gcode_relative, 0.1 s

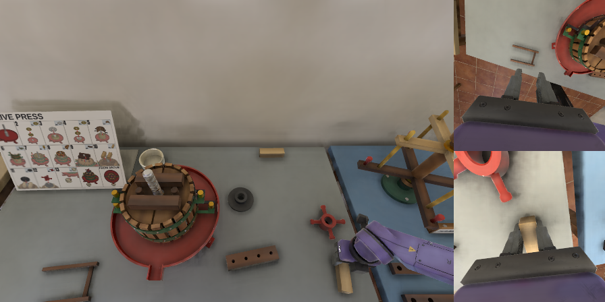R 271 -352 20, 0 0 -100, -17 -99 0, 29. L 270 461 362, 0 0 -100, 17 -98 0, 32. Base. Head 0 52. Camera 125 0 754, 62 0 -79, 0 -100 0

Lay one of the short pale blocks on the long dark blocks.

T1 G91 G1 X3.0 Y3.4 Z10.0 A0.0 B0.0 C0.0 S19.2
